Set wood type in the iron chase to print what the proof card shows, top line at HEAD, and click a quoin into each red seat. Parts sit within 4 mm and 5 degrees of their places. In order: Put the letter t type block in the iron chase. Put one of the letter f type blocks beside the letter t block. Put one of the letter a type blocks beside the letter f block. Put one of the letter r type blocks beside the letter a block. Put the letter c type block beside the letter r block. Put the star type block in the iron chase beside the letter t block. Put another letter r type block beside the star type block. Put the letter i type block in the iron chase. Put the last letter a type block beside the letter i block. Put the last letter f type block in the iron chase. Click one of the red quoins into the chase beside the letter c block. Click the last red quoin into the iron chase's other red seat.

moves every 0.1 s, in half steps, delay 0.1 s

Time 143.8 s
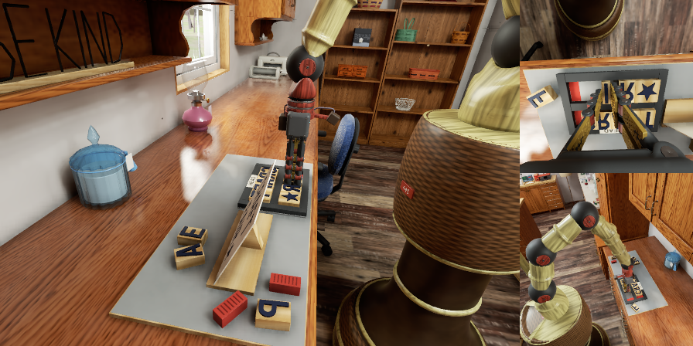C527 R531588417501600500482500402017e579426418

hold
hold
R504496500500500500510
R504496500500500500506
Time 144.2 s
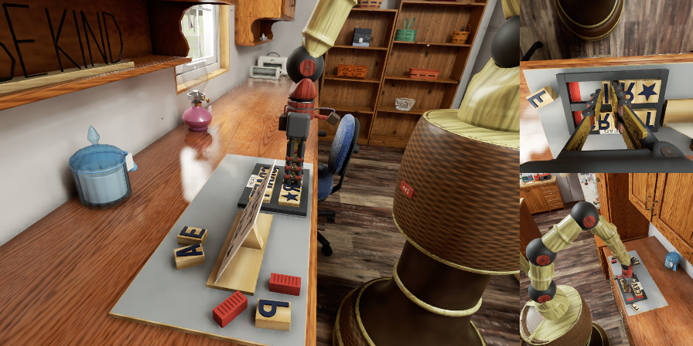C527 R531588417500600500482500402017e579426418

hold
hold
hold
hold
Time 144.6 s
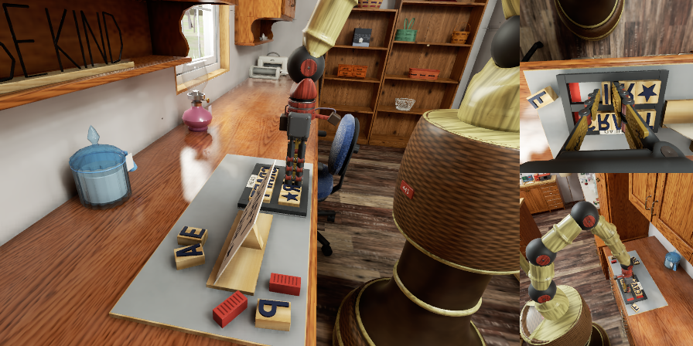C527 R532588417500600500482500402024e579425418

R500498502
hold
hold
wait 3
R500482502
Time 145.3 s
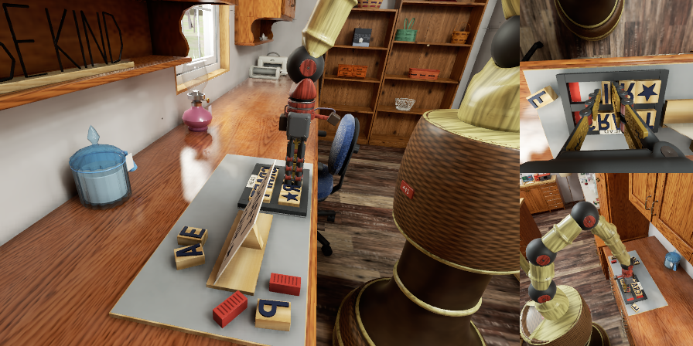C527 R531588417500600500482500402023e579426418

R494466501500502500540
R468456497500508500540
R440460492500514500540
R411470483500520500540
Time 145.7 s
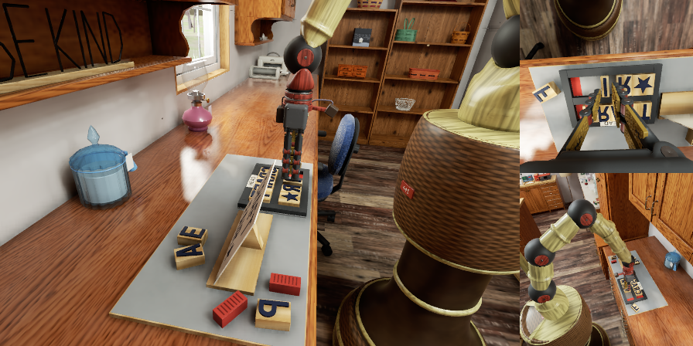C527 R526581416500600500477500403027e581423418

R398478474500526500537
R393484464500532500500
R398486454500534502500
R405490443500536502500
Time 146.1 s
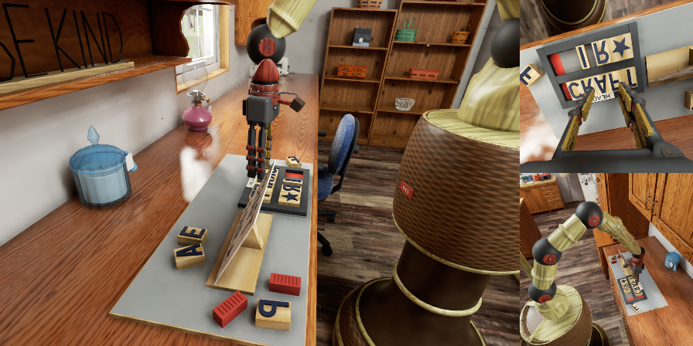C527 R504578409501600500458501409060e572429415

R410490433500538502500
R417492422498540502500
R426494415498540502500
R439496406500540502500
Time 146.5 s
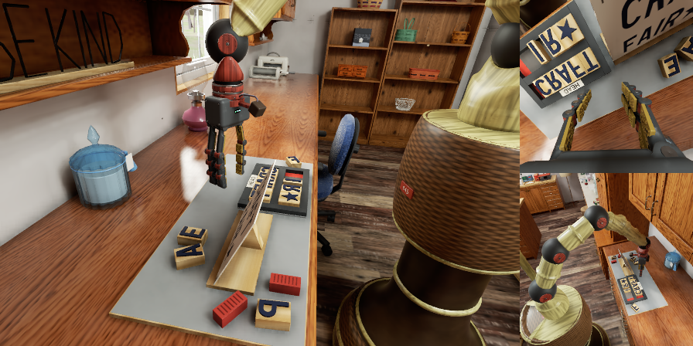C527 R487577395501600500435501424064e564438407

R449496401500540502500
R462498394500538502500
R472498393498536502500
R485500388498534502500
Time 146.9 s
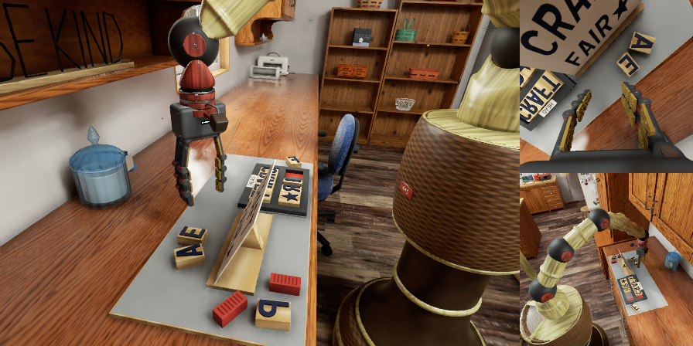C527 R478578374501600501417501444064e560447396

R493500389498532504500
R504502394498526502500
R509506406498520502500
R510508435498514502500
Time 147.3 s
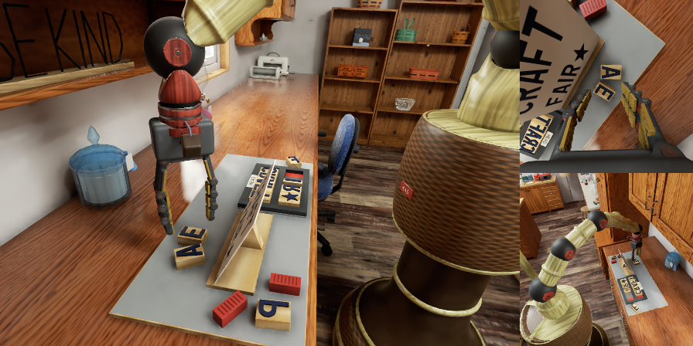C527 R477579352500600500408500460064e560453385

R509510465
R505506490
R502500498498500500500
hold
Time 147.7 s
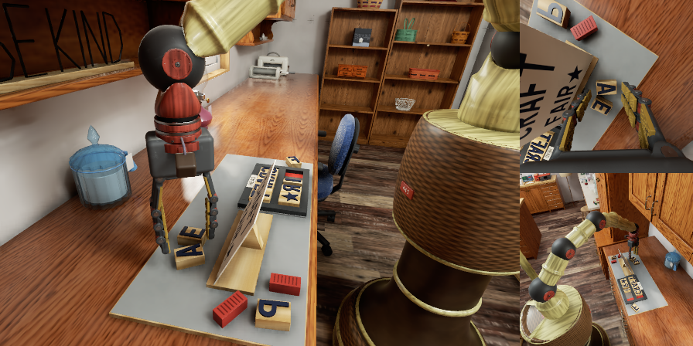C527 R478581347500600500407500463064e560454382

R502496502
R504496502500500500500
hold
R502496502
hold
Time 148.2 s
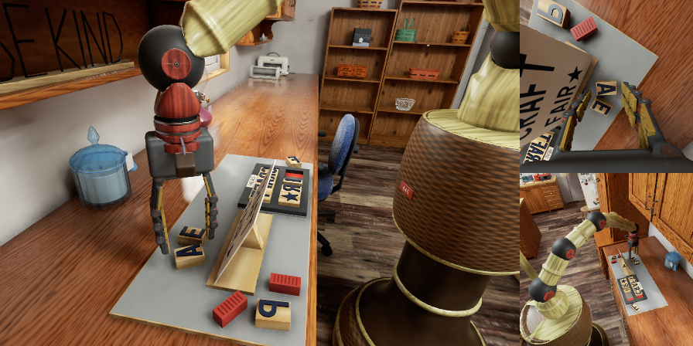C527 R478581347500600500407500463064e560455382

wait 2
R502512502
R502528502
R502540504
R502534502
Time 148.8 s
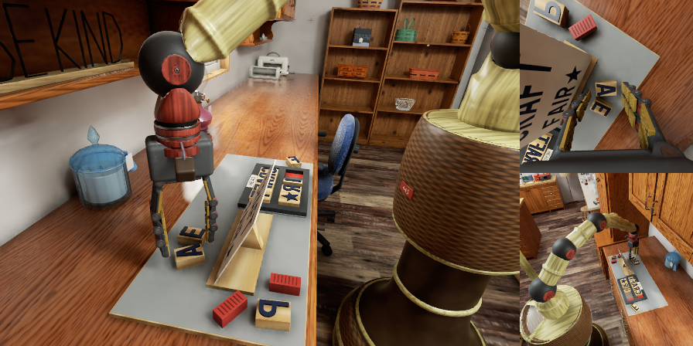C527 R478585347500600500407500463064e559458381

R502520502
hold
hold
R504494502500500500474
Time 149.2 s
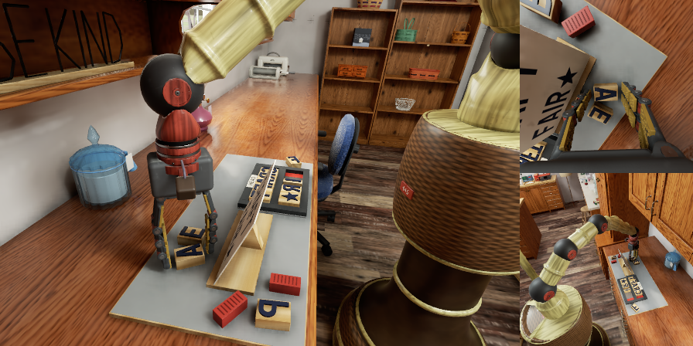C527 R477589347500600500407500463064e558460381

hold
R502496502
hold
hold
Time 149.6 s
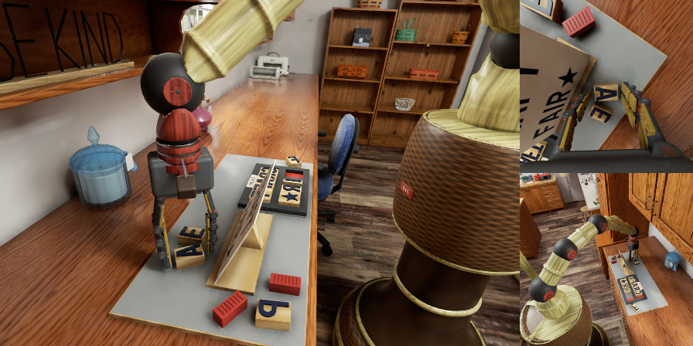C527 R477589347500600500407500463060e558460381

hold
hold
hold
hold
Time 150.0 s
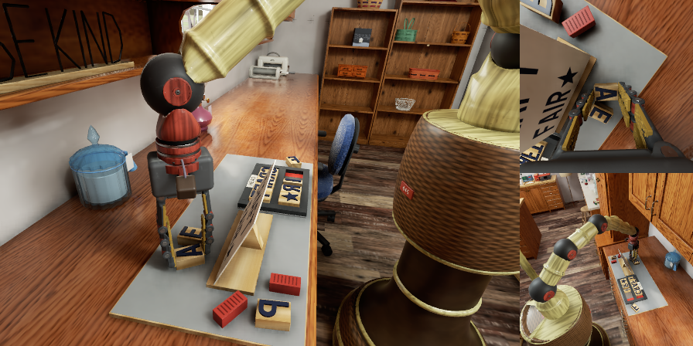C527 R477589347500600500407500463049e558460381

hold
R502476502
R502454504
R497436514500502502500
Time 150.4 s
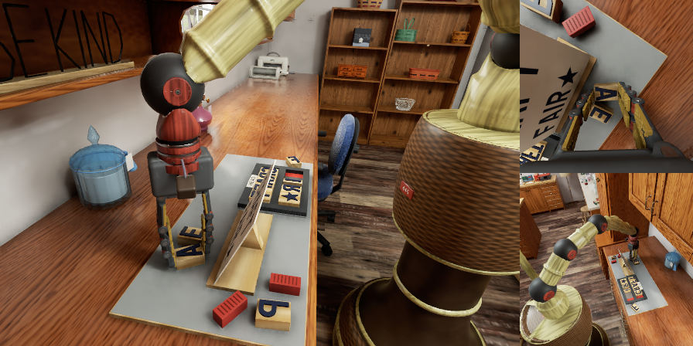C527 R477587347500600500407500463049e559457382

R497438530500504500500
R500452564500510498500
R509466595500512496500
R527480615500516496500
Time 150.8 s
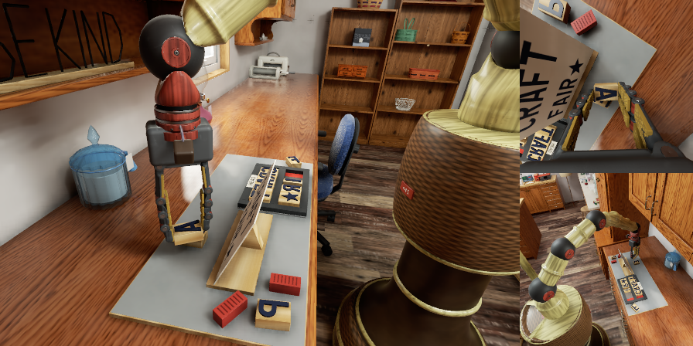C527 R477577355500600500405500467049e561449388

R539484616500518498500
R551490613502520496500
R556492610502520496500
R562494606502522496500
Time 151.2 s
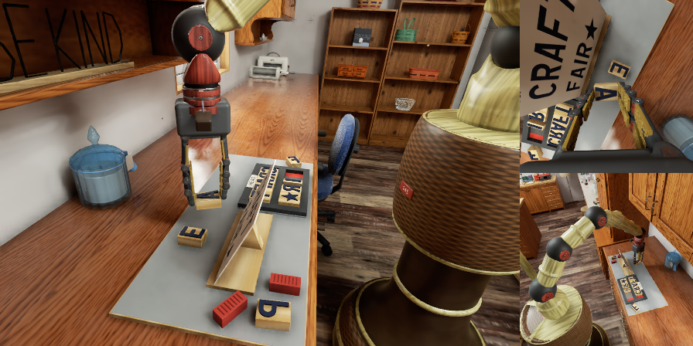C527 R485574378502600499402502479049e565439400

R566496605502522496500
R570496603503522494500
R573498599501522494500
R577498596500522496500
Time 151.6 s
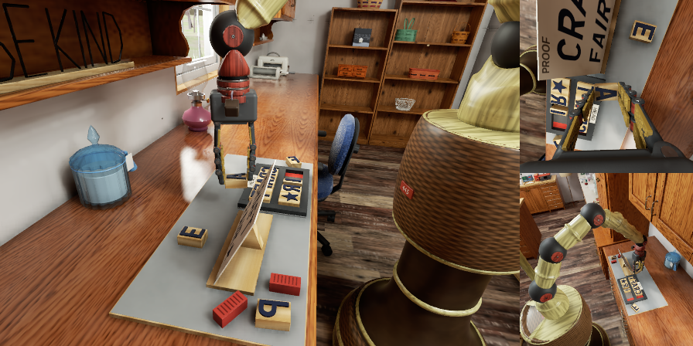C527 R497574396504600499400504493049e570432408

R582500592500522496500
R588500589502520496500
R593504581502518496500
R594508567500516496500
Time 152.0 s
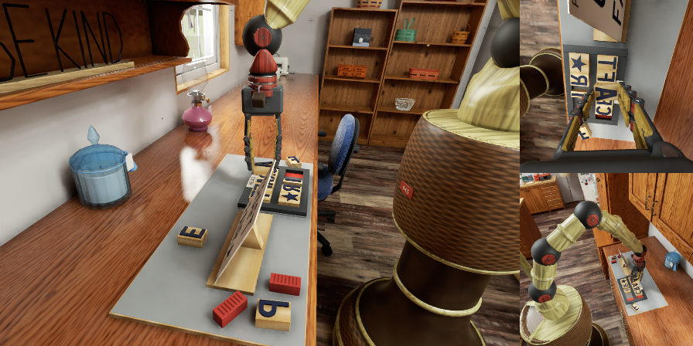C527 R515575416506600499401506509049e579424420

R591516553500514496500
R567524531
R541528510502504498500
R514518497
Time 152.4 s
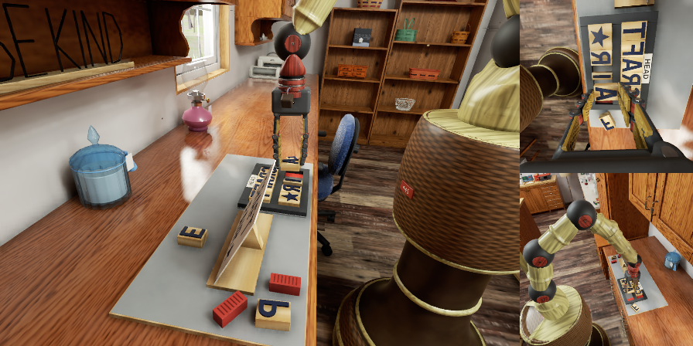C527 R531579425508600498402508517049e582422424

hold
R502496500
hold
hold
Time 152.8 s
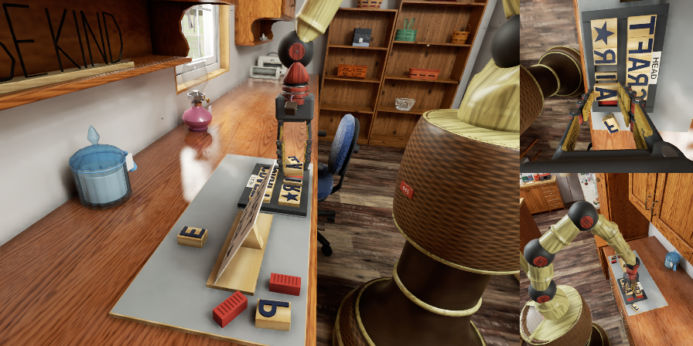C527 R532581424508600499402508518049e582423423

Re478500502
hold
hold
hold
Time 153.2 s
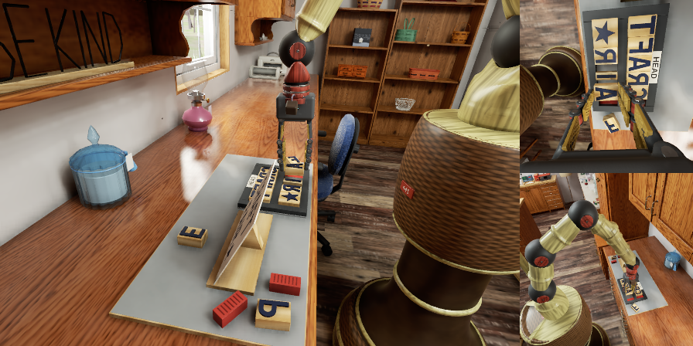C527 R532581424508600498402508518049e581422423

hold
R502504500
R502512500
R502518500
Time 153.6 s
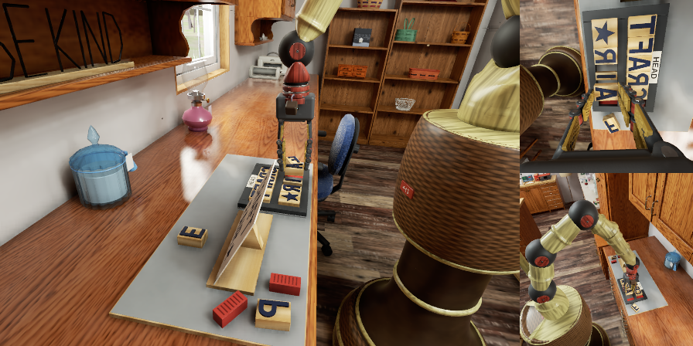C527 R532581424508600498402508518049e580423423

R502516500
R500510500
R498504500
R498504498500500504500
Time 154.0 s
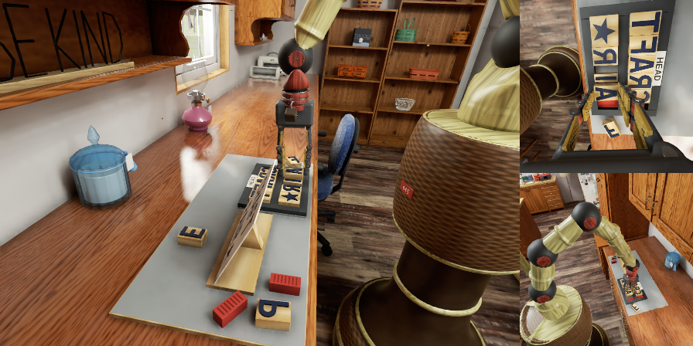C527 R532585424508600499402508518049e579425423

R500508496501500508500
R501508490501500510500
R500504484501500510500
R498500478
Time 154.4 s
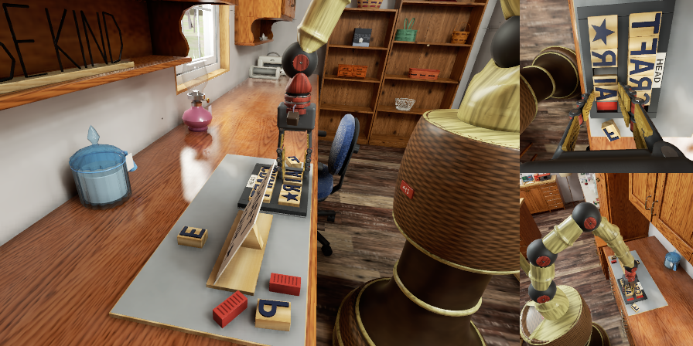C527 R532587423503600499402503518049e579425422

R498500478
R500500484500500502500
R505502494500500504500
hold
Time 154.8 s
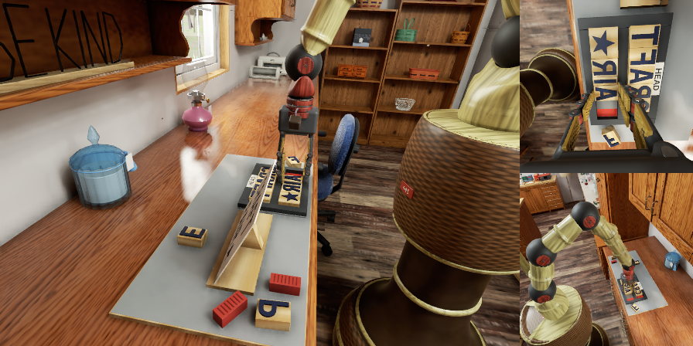C527 R531587419501600500402501518049e580425420

hold
hold
R504498498500500500510
R504498498500500500507
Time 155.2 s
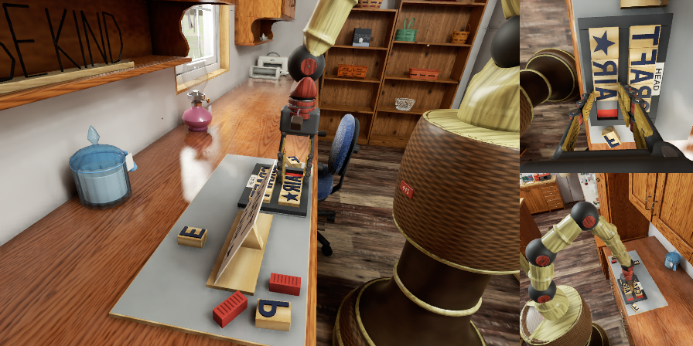C527 R531588419500600500402500518049e580425420

hold
hold
hold
R502498500
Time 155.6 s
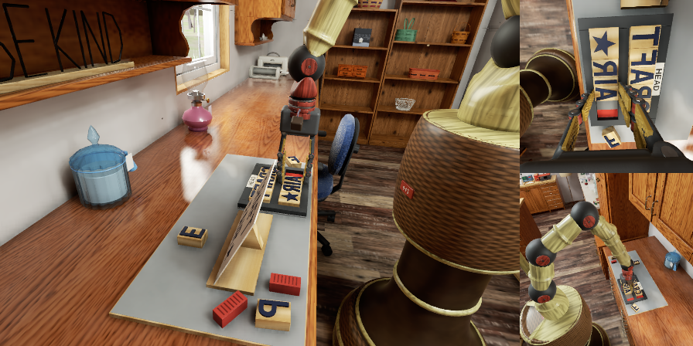C527 R532588419500600500402500518056e580425419

hold
hold
R504480502500504500500
R503462506500508500500
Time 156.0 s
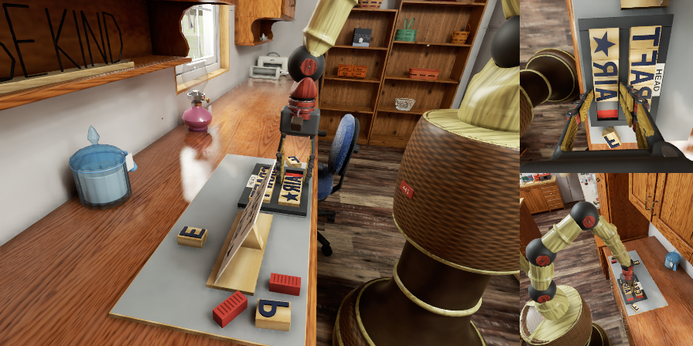C527 R532587419500600500402500519056e580425419

R504450524500524500500
R508452547500544500500
R507462573500568500500
R510476589500586500500
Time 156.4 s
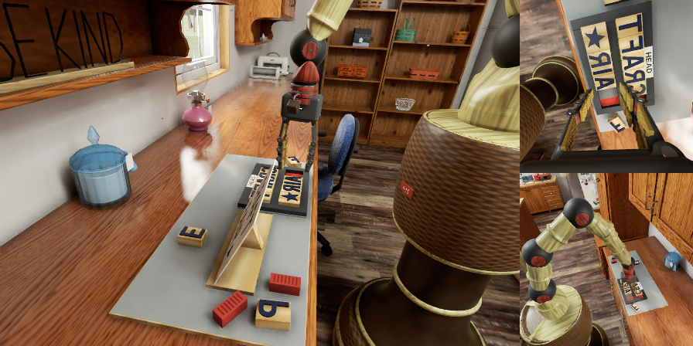C527 R533578427499600500411499545056e586419424

R513490598500596500500
R513496598500596500500
R513502592500584500500
R512508582502568500500
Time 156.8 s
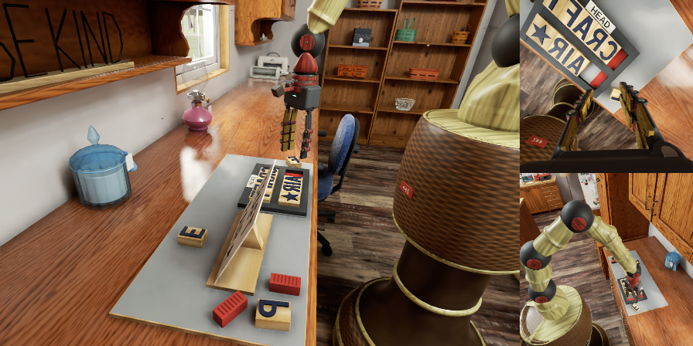C527 R535577445499600499455500589056e588418434

R511514557502544498500
R505518533502524498500
hold
R502504502502502500500
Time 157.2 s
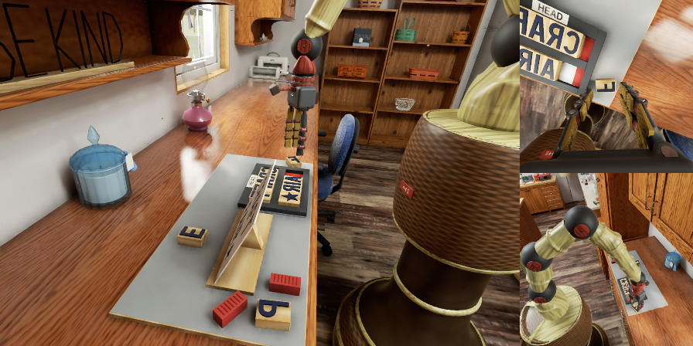C527 R536580454500600500475500597056e587420439

hold
hold
hold
hold
hold
